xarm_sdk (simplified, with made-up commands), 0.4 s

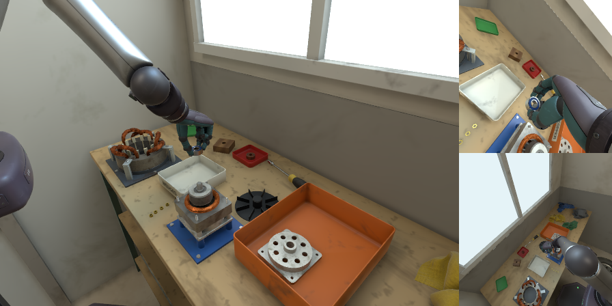R 520 -100 1010, 1 0 -100, 96 27 1, 26, tips 14 26 124, 23 67 125, 6 68 125, -10 43 56, -22 42 51. Base. Camera 221 -652 1360, 51 69 -51, 78 -62 -5
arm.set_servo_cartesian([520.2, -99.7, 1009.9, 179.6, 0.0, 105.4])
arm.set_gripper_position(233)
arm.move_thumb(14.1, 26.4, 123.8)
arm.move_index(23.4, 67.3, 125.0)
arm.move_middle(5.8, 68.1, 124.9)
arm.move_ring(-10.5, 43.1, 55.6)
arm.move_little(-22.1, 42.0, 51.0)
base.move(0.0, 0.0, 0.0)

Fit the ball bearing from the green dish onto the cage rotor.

arm.set_servo_cartesian([466.0, -199.5, 1030.2, 179.6, 0.0, 103.1])
arm.set_gripper_position(101)
arm.move_thumb(17.4, 55.3, 112.8)
arm.move_index(21.2, 52.4, 120.1)
arm.move_middle(5.7, 53.2, 119.1)
arm.move_ring(-10.7, 43.4, 55.4)
arm.move_little(-21.7, 42.0, 51.1)
